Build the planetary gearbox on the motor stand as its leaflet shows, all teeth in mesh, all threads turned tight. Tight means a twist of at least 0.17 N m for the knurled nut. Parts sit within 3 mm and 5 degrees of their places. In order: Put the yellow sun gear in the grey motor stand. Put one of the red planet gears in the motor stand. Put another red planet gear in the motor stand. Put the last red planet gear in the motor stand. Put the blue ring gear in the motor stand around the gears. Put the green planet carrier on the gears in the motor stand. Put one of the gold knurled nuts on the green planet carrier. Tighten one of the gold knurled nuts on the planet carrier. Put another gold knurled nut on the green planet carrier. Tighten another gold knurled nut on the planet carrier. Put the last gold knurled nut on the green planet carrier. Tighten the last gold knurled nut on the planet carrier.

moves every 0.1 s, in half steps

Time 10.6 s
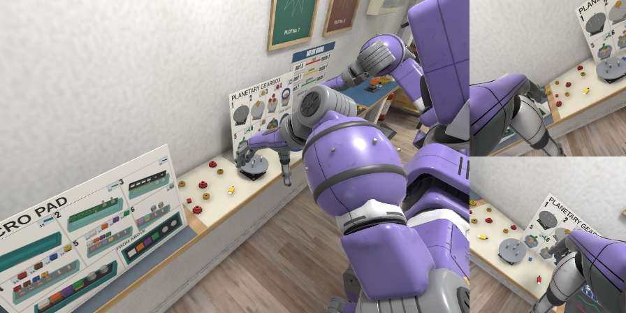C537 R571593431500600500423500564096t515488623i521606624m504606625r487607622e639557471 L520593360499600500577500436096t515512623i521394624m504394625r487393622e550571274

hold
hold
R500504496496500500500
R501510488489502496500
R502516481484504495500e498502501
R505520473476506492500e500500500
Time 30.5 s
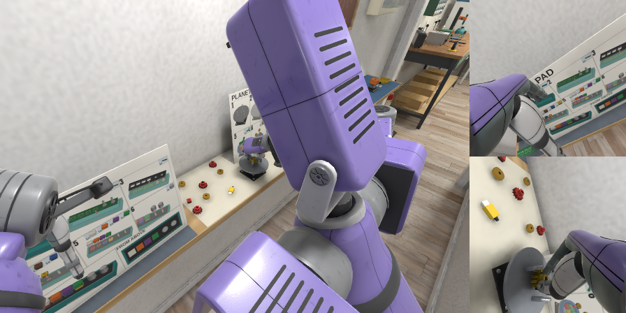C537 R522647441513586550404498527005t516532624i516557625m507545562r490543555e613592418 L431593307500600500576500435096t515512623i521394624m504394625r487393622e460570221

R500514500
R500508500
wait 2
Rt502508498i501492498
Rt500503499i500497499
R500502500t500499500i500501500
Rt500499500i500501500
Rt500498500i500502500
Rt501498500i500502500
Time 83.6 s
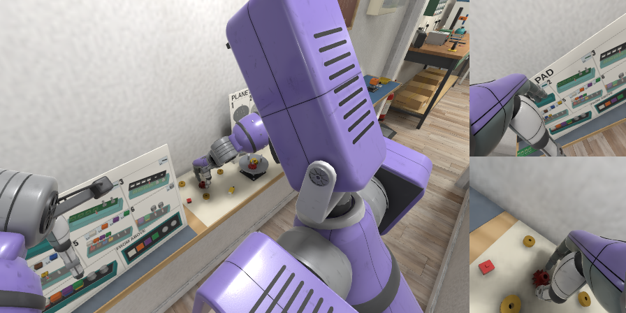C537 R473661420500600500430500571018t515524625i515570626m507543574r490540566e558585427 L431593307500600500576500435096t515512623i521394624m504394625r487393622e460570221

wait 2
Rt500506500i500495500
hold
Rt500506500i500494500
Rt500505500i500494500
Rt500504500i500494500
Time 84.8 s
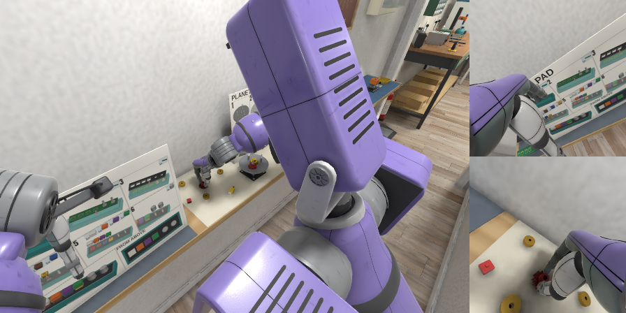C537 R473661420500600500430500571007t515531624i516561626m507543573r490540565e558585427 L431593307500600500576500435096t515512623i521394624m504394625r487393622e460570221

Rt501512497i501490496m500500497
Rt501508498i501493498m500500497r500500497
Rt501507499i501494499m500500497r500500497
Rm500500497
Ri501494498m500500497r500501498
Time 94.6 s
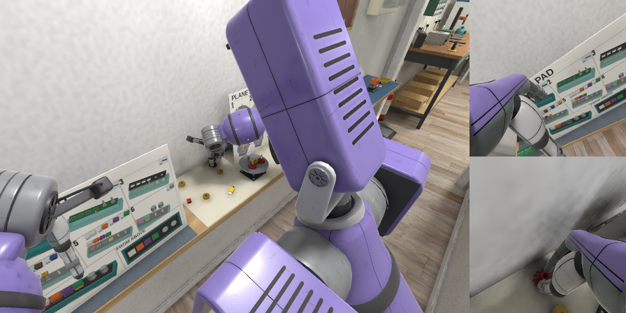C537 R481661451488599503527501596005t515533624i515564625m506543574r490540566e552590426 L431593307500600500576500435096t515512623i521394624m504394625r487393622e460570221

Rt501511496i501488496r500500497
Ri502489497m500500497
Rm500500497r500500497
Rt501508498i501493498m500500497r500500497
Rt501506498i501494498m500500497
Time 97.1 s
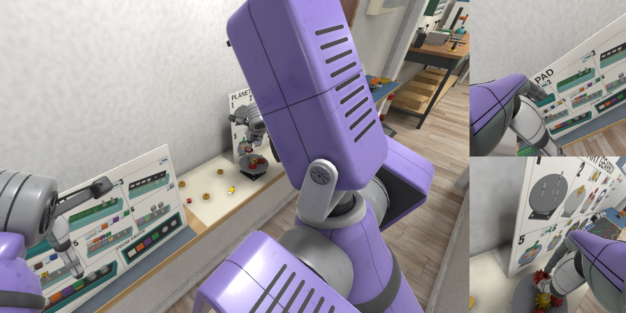C537 R518637447487599503529501596006t515534624i515564625m507545563r490543556e591582426 L431593307500600500576500435096t515512623i521394624m504394625r487393622e460570221

R500500500m500499503
R500502500501500497500r500499502
R500506500501498497500
R500510500501498497500
R500512500
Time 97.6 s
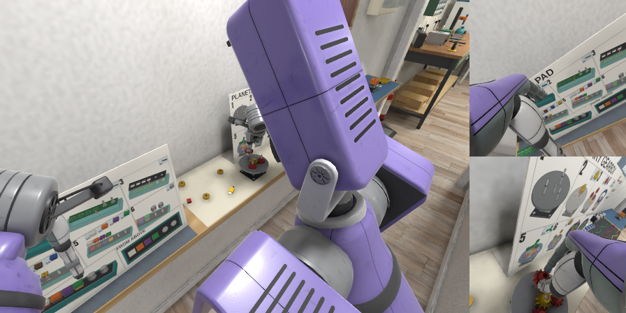C537 R518639447489599503528500596005t515534624i516564625m507544566r490542558e591582426 L431593307500600500576500435096t515512623i521394624m504394625r487393622e460570221

R500514500
R500518500
R500522500
R500526500
R500526500
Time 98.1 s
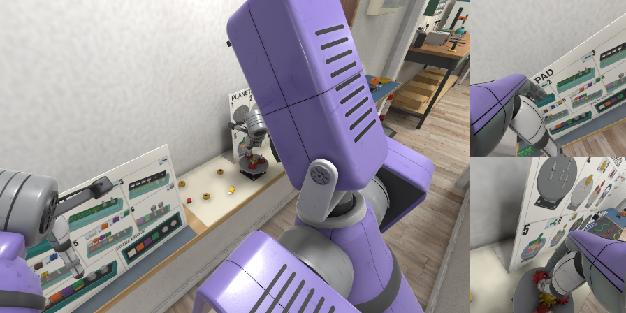C537 R518644447489599503528500596005t515534624i516564625m507544566r490542558e590584427 L431593307500600500576500435096t515512623i521394624m504394625r487393622e460570221

R500520500
R500516500
R500516500
R500514500
hold
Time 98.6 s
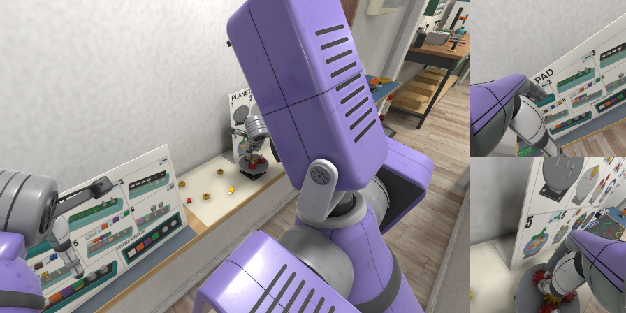C537 R518648447489599504528500596005t515534624i516564625m507544566r490542558e590585427 L431593307500600500576500435096t515512623i521394624m504394625r487393622e460570221

Ri500495499m500500501r500500501
Rt501506498i501494498
Rt501507498i501492498m500500499r500500499
Rt501506498i501493498m500500499r500500499
R500502500t500500499i500498499m500500502r500499502
Rt500494500i500502500m500498505r500499506
Rt500493500i499504500m499500507
Rt500492501i499505501r500499505
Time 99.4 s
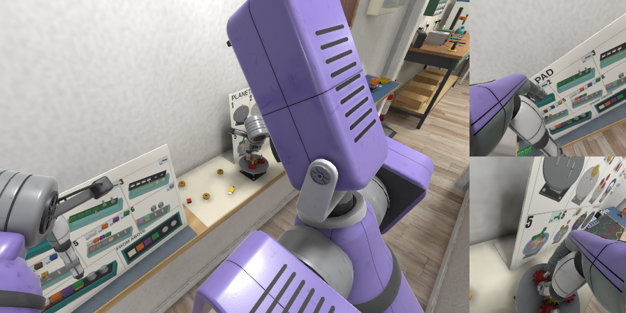C537 R518648447489599504528500596009t515530624i515565625m507542570r490541563e590585427 L431593307500600500576500435096t515512623i521394624m504394625r487393622e460570221

Rt500493501m500501504
R500500500t500498500
R500498500i500499500
R500496500
R500496500
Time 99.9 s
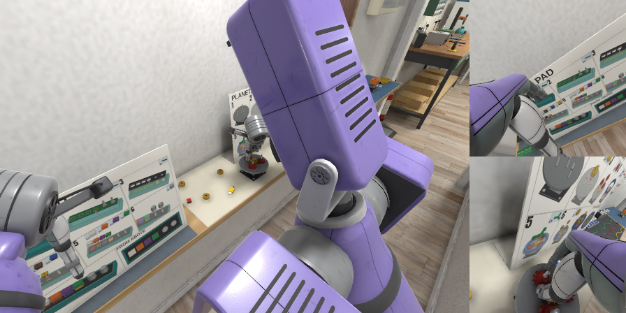C537 R518648447489599503528500596016t515525624i515568626m507543574r490540566e590585427 L431593307500600500576500435096t515512623i521394624m504394625r487393622e460570221

R500496500
R500498500
hold
hold
R500476500e504486500
R504450503e510476497
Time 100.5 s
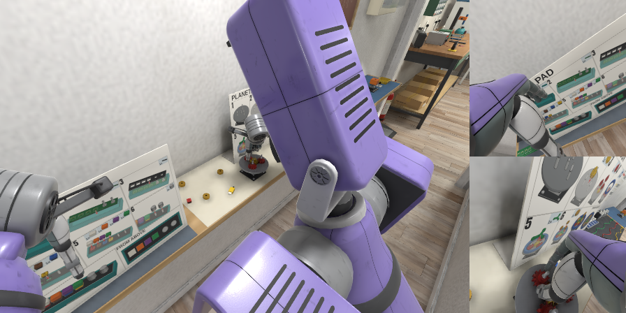C537 R518646447489599503528500596016t515525624i515568626m507543574r490540566e590584427 L431594307500600500576500435096t515512623i521394624m504394625r487393622e460570221

R516430514
R533426531499498498500
R562452554497498495500
R585478576497500495500
R596494586499500494500
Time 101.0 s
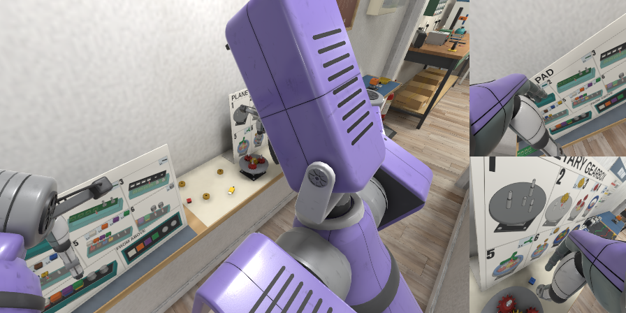C537 R530632458491600502528501596016t515525624i515568626m507543574r490540566e603583423 L431593307500600500576500435096t515512623i521394624m504394625r487393622e460571221

R599500587499500494500
R600502589499500494500
R598500585500498496500
R599502587500498496500
R595508585499500494500
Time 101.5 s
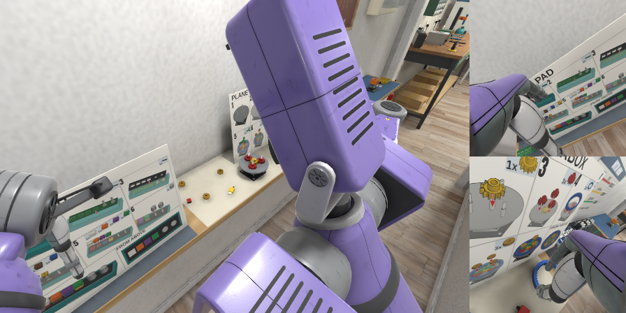C537 R557632481496600500527501596016t515525624i515568626m507543574r490540566e616588416 L431593307500600500576500435096t515512623i521394624m504394625r487393622e460571221

R584528575499500494500
R569552562500500496500
R546572540
R524580522
R509572509502500499500
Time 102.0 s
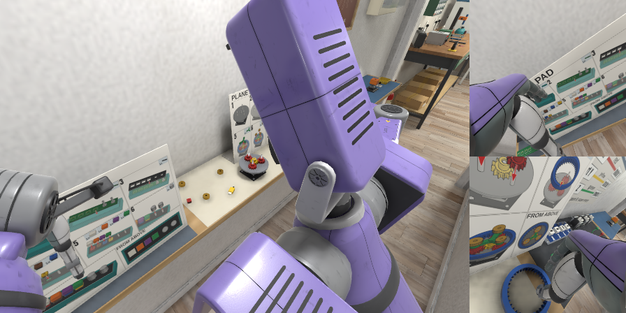C537 R573646495500600499527501596016t515525624i515568626m507543574r490540566e618590415 L431593307500600500576500435096t515512623i521394624m504394625r487393622e460571221

R501556502
R497528499
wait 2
R500500500
hold
Rt500493502i500510500m499501505r500500501
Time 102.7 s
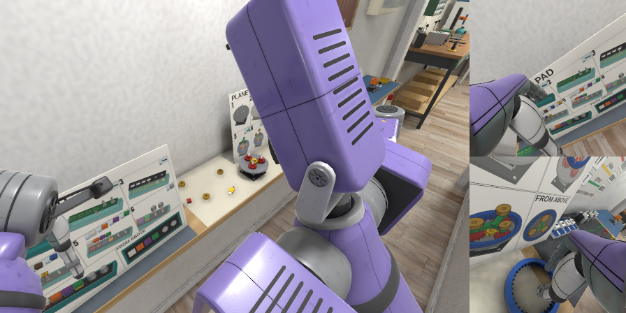C537 R573653495500600500527500596016t515525624i515568626m507543574r490540566e617591416 L431593307500600500576500435096t515512623i521394624m504394625r487393622e460571221

Rt499473501i500526498m498512524r500500513
Rt499456494i503547489m496546540r498525542
Rt500452486i502547484m497577530r497562547
Rt499464483i503535484m498575509r496589523
Rt500479485i504518489m501547493r500569498
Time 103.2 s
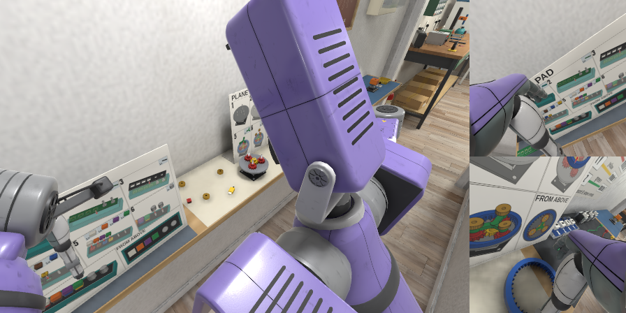C537 R573653495500600499527501596096t514478618i517618615m503600617r487578615e617591416 L431593307500600500576500435096t515512623i521394624m504394625r487393622e460571221

Rt501492492
Rt501497496r501510494
R499504498t501503503i501497503m500497503r500497503
R496518497502500499500t500509508i501491508m500491508r500490508
R496532496i500496503m500497502r500495504
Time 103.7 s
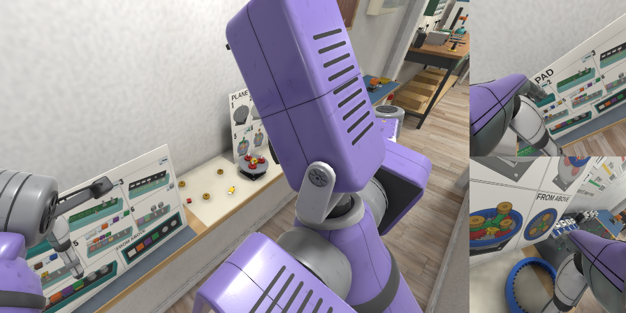C537 R573655495500600500527500596096t515468610i521626610m504627612r487626609e617591416 L431593307500600500576500435096t515512623i521394624m504394625r487393622e460571221

R496538496t500503502i500498501m500499500r500496503
R496538497t500499500i500497503m500496503r500497502
R500528500t500500499i500497503m500496504r500496503
R500518500t500502501i500496504m500496504
R500508500i500496503m500496503
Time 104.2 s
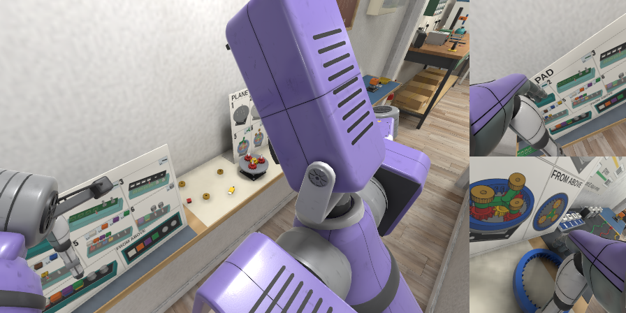C537 R573663494500600500527500596096t515472613i521621615m504622616r488619614e615592417 L431593307500600500576500435096t515512623i521394624m504394625r487393622e460571221

hold
Rt500501501
Rt500502501
Ri500495502m500498501r500494504
Rt500503502i500493504m500495503r500495503
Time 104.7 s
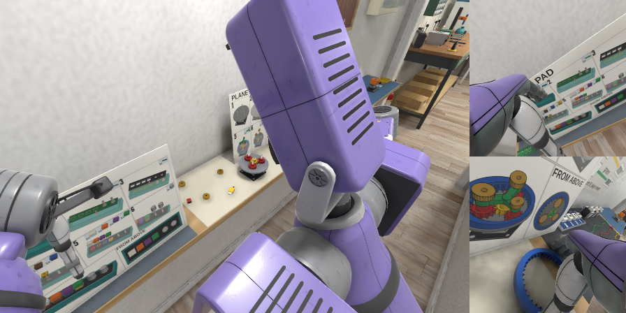C537 R573663494500600500527500596096t515475615i521617617m504618618r488618615e615592417 L431593307500600500576500435096t515512623i521394624m504394625r487393622e460571221

Rt500504503r500495503
Rt500504503m500495503r500495503
Rt500504502i500496503m500495503
Rt500503502i500496503m500495503r500496503
Rt500503502i500494503m500495503r500496502
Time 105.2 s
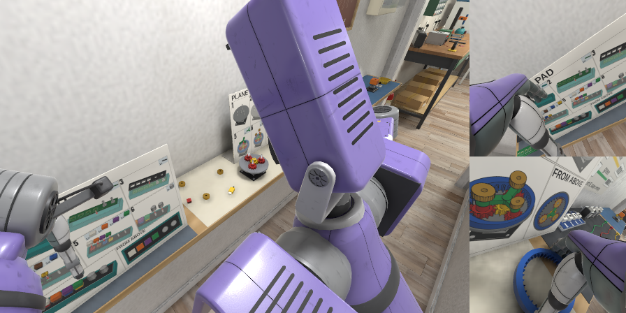C537 R573663494500600500527500596096t515481619i521610622m504610623r488610620e615592417 L431593307500600500576500435096t515512623i521394624m504394625r487393622e460571221

Rt500503502i500498501m500495502r500495502
Rt500501500m500494501r500494501
Rm500494501
Rr500495500
Rt500507503i500494502m500499500r500498500
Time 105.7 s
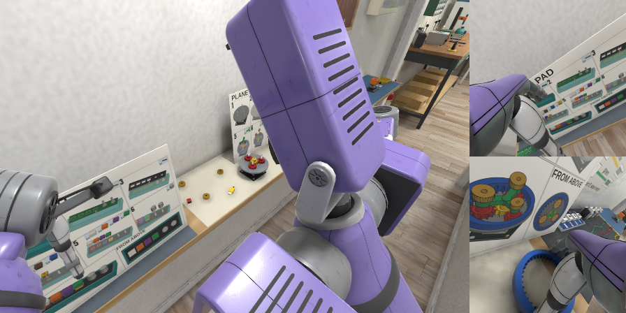C537 R573663495500600501527499596096t515480619i521609623m504607624r488603621e615592417 L431593307500600500576500435096t515512623i521394624m504394625r487393622e460571221

Rt500513504i500492503m500498500
Rt500518505i500490503m500496501r500498501
Rm500495501r500497501
Rt499513503i500488504m500494501r500495501
hold
Ri499488504
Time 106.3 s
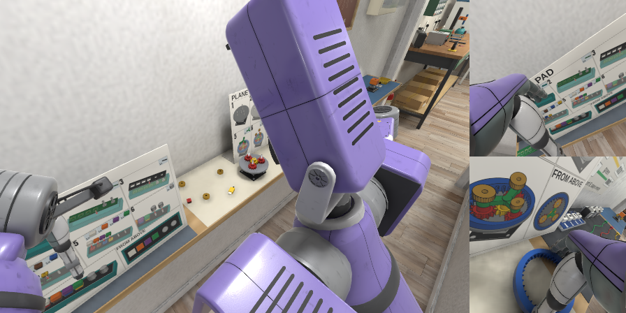C537 R572663494500600500527500596096t515484621i521609623m504608624r487604621e615592417 L431593307500600500576500435096t515512623i521394624m504394625r487393622e460571221

hold
R501500502
R501484502
R501460502
R498432501
R499416498
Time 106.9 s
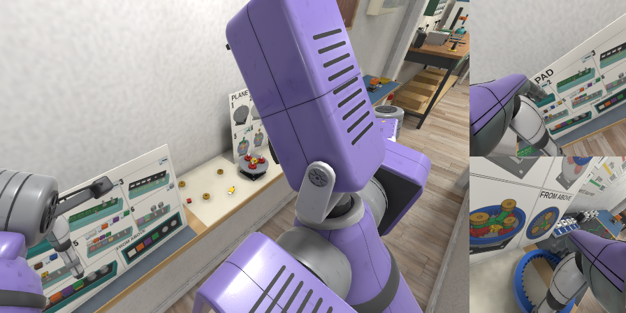C537 R572653494500600500527499596096t516484621i521609623m503608624r487603621e617591416 L431593307500600500576500435096t515512623i521394624m504394625r487393622e460571221

R492408493t497513503m501494501r501496501
R485410483
R465422466500496500500
R448438448500492500500
R430462430500490500500
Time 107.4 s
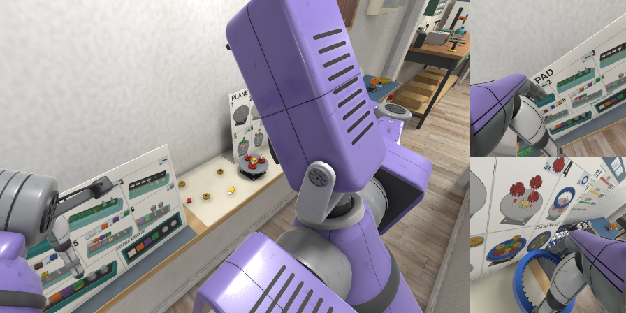C537 R564632485500600501523499597096t514483621i521608623m504607624r487603621e619589415 L431593307500600500576500435096t515512623i521394624m504394625r487393622e460570221

R420486419497490499500
R415498415497490499500
R415500413498490501500
R416502412498488501500
R415502413497488499500e456484524 Le500500500
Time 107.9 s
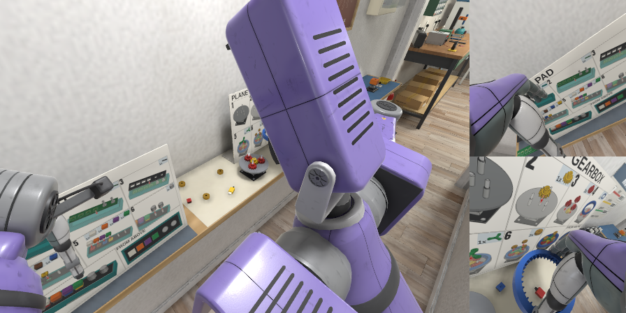C537 R542632462500600501513499599096t514483621i521608623m504607624r487603621e613588418 L431593307500600500576500435096t515512623i521394624m504394625r487393622e460570221

R415502413497490499500e444482527
R415502415500490500500e436482529
R426516423500490500500e435486526
R440526436498492501500t499512503i499490503r501496501e443492519
R464536462
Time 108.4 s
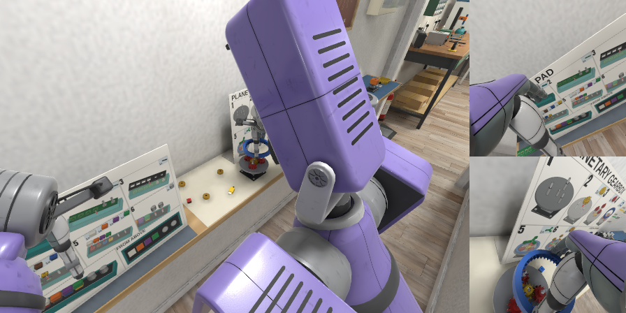C537 R524634444500600501506499600096t514483621i521608623m504607625r488603621e598584425 L431593307500600500576500435096t515512623i521394624m504394625r487393622e460570221

R483536484
R496524496500498500500
hold
hold
hold
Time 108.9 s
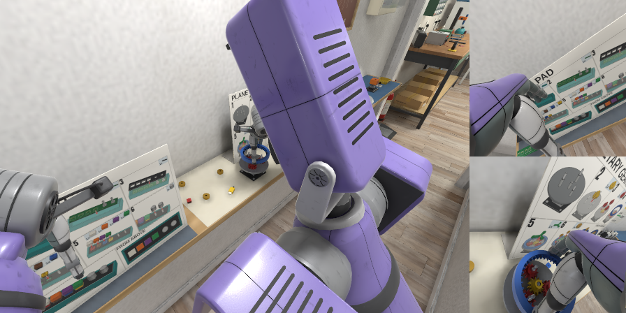C537 R521640442500600500505500600096t514482621i521607623m504607625r488603622e595586426 L431593307500600500576500435096t515512623i521394624m504394625r487393622e460570221

R502502504500502504500
R501508506500502509500
R502516504499500507500
R500524500
R499528498
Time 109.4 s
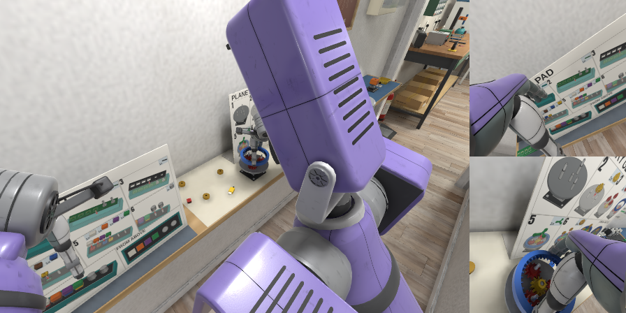C537 R521644442496600500505500600096t514482621i521607623m504607625r488603622e597587425 L431593307500600500576500435096t515512623i521394624m504394625r487393622e460571221

R500528500
R500520500
R500514500
R500510500
R500508500
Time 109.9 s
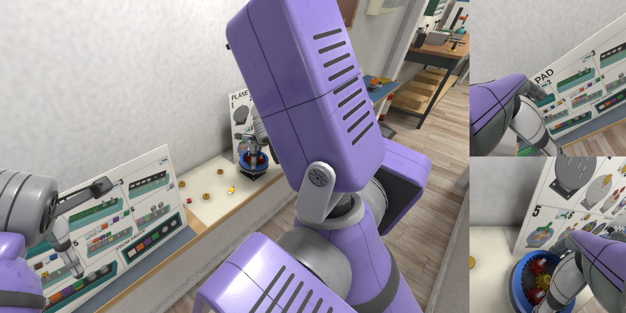C537 R521648442496600500505500600096t514482621i521607623m504607625r488603622e597589425 L431593307500600500576500435096t515512623i521394624m504394625r487393622e460571221

hold
hold
hold
R500504500t500512503i498491503
R500508500
R500508500
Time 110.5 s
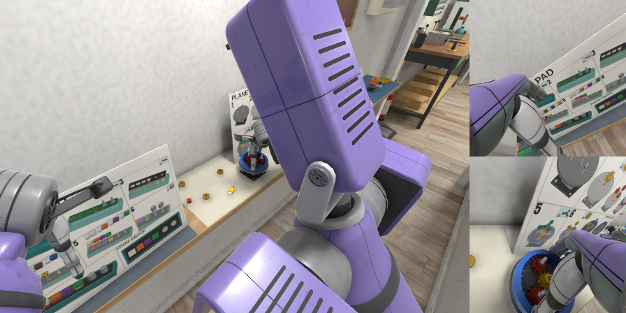C537 R522649442496600500505500600096t515483621i521608623m504607625r488603622e597589425 L431593307500600500576500435096t515512623i521394624m504394625r487393622e460571221

R500506500
R500504500
hold
R500502500
Rt497511502
Rt498508502i499493503m501496501r501497501
Rt499503501i500498501m500499500r500499500
Rt500499500i500501500m500500499r500501500
Rt500499499i500501499m500501499
Rt500499499i500502499m500502499r500502500
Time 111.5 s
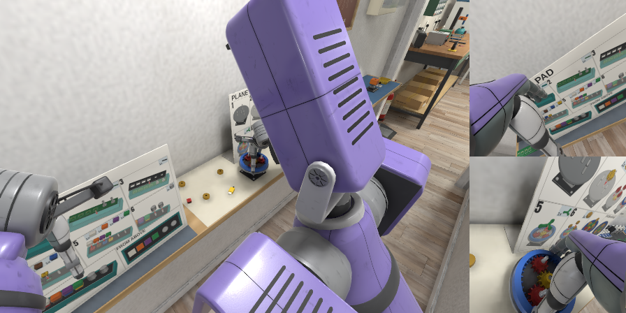C537 R521650442496600500505500600096t515480620i521609623m504608624r488604622e597589425 L431593307500600500576500435096t515512623i521394624m504394625r487393622e460571221

Rt500499499i500504498m500503499r500503500
Rt500496497i500508496m500506497r500507497
Rt500495496i500512492m500507496r500510495
Rt500498498i500508493r500509495
Ri500502497
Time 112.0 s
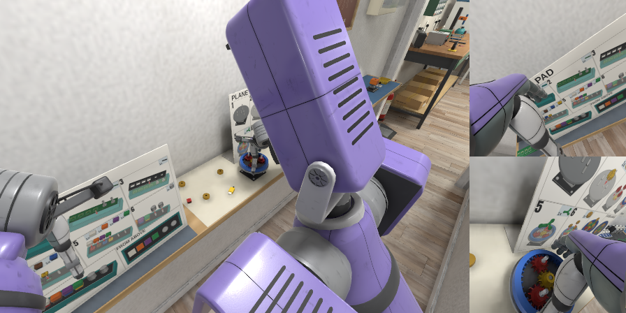C537 R522651442496600500505500600096t516476616i521618617m504616620r487615617e597589425 L431593307500600500576500435096t515512623i521394624m504394625r487393622e460571221

hold
Rt500501501i500498502r500501499
hold
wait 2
R500476500
R500450500
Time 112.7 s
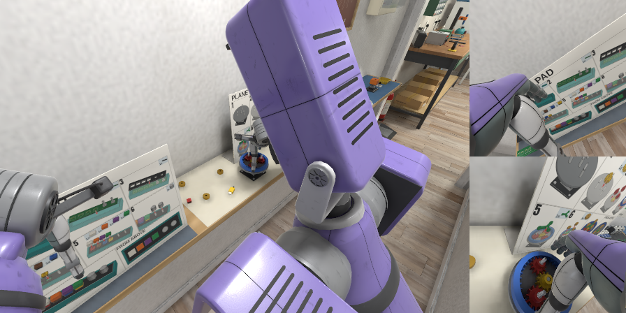C537 R521647442496600500505500600096t515477618i521616618m504616619r487617616e597589425 L431593307500600500576500435096t515512623i521394624m504394625r487393622e460571221

R500424500
R498410496
R485412483501490497500e490468503
R471424468500478496500e480468505
R455458449500462496500e472478507
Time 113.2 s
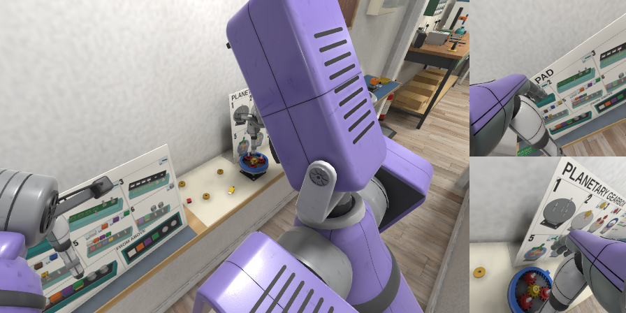C537 R517626438497600500494500600096t515477618i521616618m504616619r487617615e596582425 L431593307500600500576500435096t515512623i521394624m504394625r487393622e460570221

R448494441501452493500e466490508
R460520455500466496500e470498508
R479530475
R492522488
R496508497
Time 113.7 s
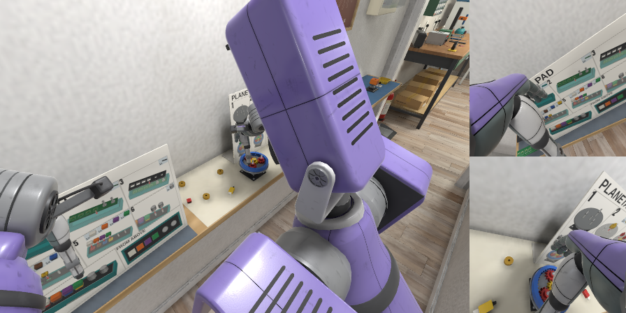C537 R510630429500600500475500597096t515477618i521616618m504616619r487617615e589582427 L431593307500600500576500435096t515512623i521394624m504394625r487393622e460571221

hold
R501500502
hold
Rt499501501i499499501m500493501r500498501
Rt500504503i498496503m500467500r499481503
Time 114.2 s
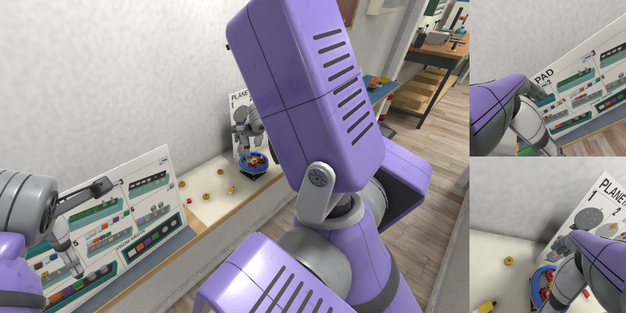C537 R510630429500600500475500597096t515478618i520615619m504612620r487616616e589582427 L431593307500600500576500435096t515512623i521394624m504394625r487393622e460571221

Rt500508504i496492504m501441482r500442493
Rt500509504i495491504m502439463r502428463
Rt500507503m502461457r503448451
Rr503479462
hold
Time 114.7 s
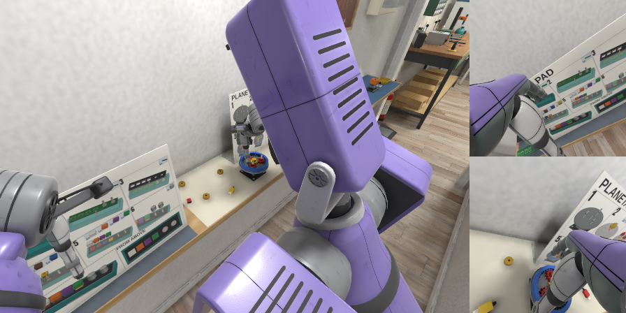C537 R510630429500600500475500597074t515487623i515606623m506544578r490541573e589582427 L431593307500600500576500435096t515512623i521394624m504394625r487393622e460571221

Rm500499496r501499493
Rr500500495
hold
hold
hold
R489502496498484501500t500505501i500488502
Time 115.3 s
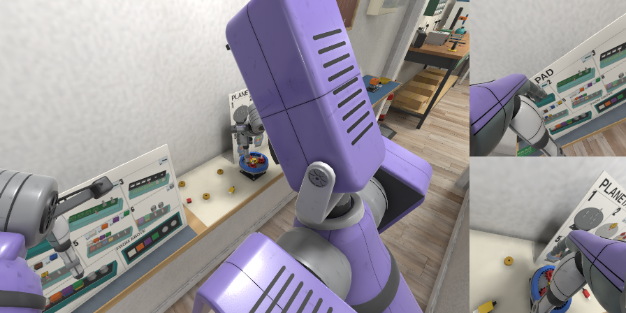C537 R510630429500600500475500597072t515487623i515606623m506543574r490540566e589582427 L431593307500600500576500435096t515512623i521394624m504394625r487393622e460571221

R476504492496464502500t500511501i500482502
R465506488493448504500t500511501i500483501
R460508486491438504500t500513500i500494500
R457510485489432505500t500509500i500499500
R454510485490430507500i500494500e506502499
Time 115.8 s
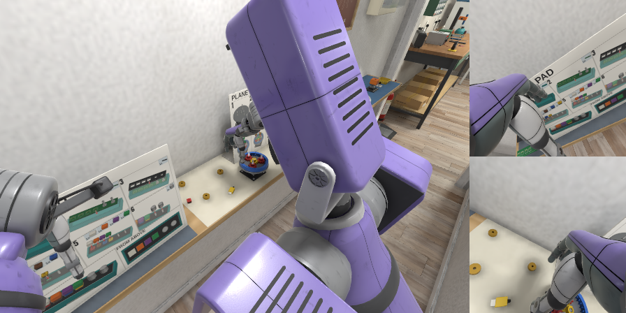C537 R501632426499600493433505574047t515504624i515588625m506543574r490540566e592584426 L431593307500600500576500435096t515512623i521394624m504394625r487393622e460571221

R454508485490430507500i500497500
R454508485490432507500t500504500i500497500
R446512482489436505500t500503500i500501500
R436514478491440504500
R418520469492444506500
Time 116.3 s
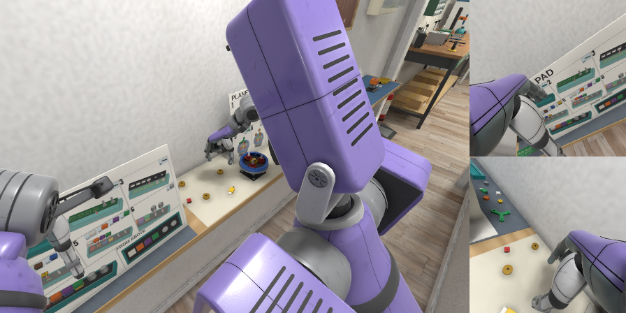C537 R487635421502599484403506522041t515508624i515585625m506543574r490540566e584585428 L431593307499600500576500435096t515512623i521394624m504394625r487393622e460571221

R405524462492446506500
R402528459493448504500
R399530458493446504500e378526487
R408530458494450505500e384528477
R413528456494456505500
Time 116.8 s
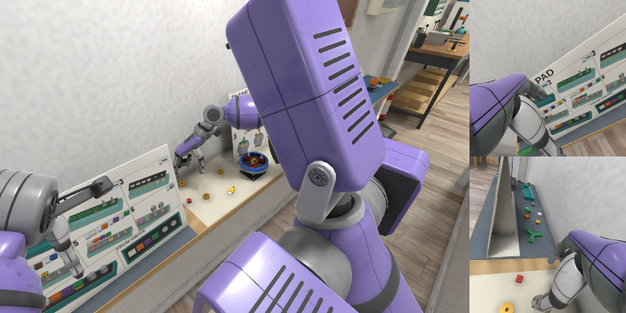C537 R461642410508597479404502472041t515508624i515585625m506543574r490540566e554592426 L431593307499600500576500435096t515512623i521394624m504394625r487393622e460570221

R423530453497474504500
R432526453
R437526449
R439526448e441508467
R445524451e448506468
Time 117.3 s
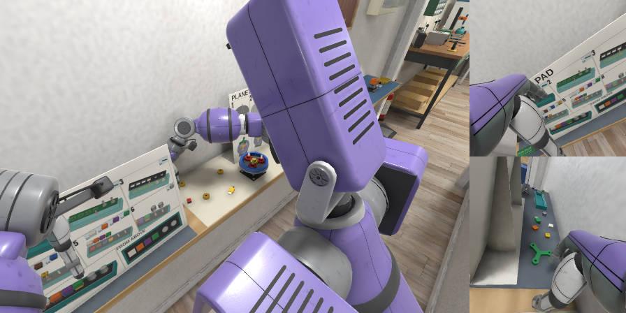C537 R443650396509597478408500461041t515508624i515585625m506543574r490540566e533598417 L431593307499600500576500435096t515512623i521394624m504394625r487393622e460570221

R455516458e456506470
R460512460e461506470
R461510461e460506468
R465510466e465506470
R472506474e472504476
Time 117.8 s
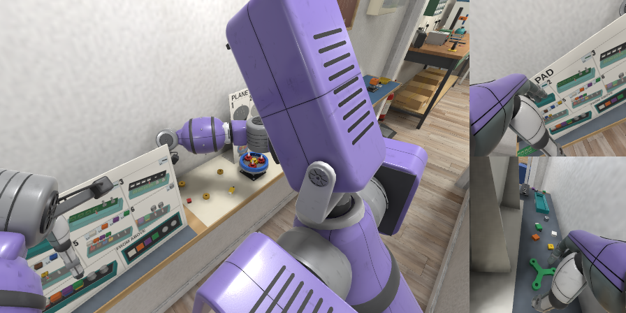C537 R432653385509597479408500461041t515508624i515585625m506543574r490540566e522599408 L431593307499600500576500435096t515512623i521394624m504394625r487393622e460570221

R484504486e484502486
Re494500496
hold
hold
R500494500498500501500
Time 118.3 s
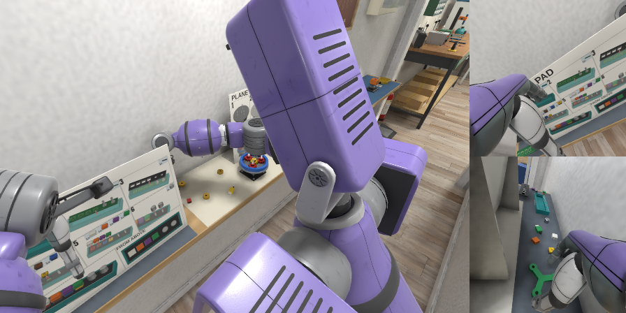C537 R430654384509597479408500461041t515508624i515585625m506543574r490540566e520599407 L431593307500600500576500435096t515512623i521394624m504394625r487393622e460571221

R500492500497500499500
hold
R500498500
hold
hold
R501518502500498500500
